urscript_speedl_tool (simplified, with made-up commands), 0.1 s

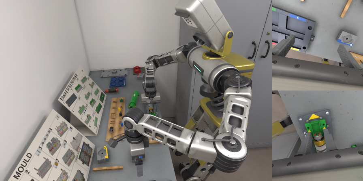R 47 718 913, 0 100 1, -100 0 -3, 30. L -35 606 468, 0 100 0, -14 0 99, 110. Base. Camera 758, -4 52 85, 100 7 0

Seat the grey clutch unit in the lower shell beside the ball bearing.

right: speedl(in_tool([0.000, 0.002, -0.045, 0.00, 0.00, 0.00]), a=5)
right: rq_move(171)
left: speedl(in_tool([0.000, 0.000, 0.000, 0.00, 0.00, 0.00]), a=5)
left: rq_move(0)
set_base([0.000, 0.000, 0.00])
